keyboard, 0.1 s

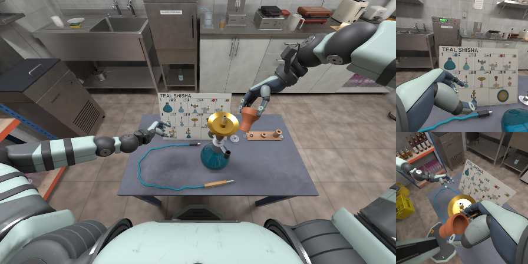R 163 302 288, -38 60 -71, -46 55 70, 49, tips 12 7 105, 17 69 105, 3 70 105, -11 65 102. L -137 520 372, 77 61 19, 25 -1 -97, 28, tips 12 -11 104, 12 -67 106, 5 -37 62, -8 -34 55. Base. Head 0 55. Camera 1459, 0 82 57, 100 0 0

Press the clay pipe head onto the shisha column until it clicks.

R> a3 r3 w2 i2 q3 j1 x15 L> x1
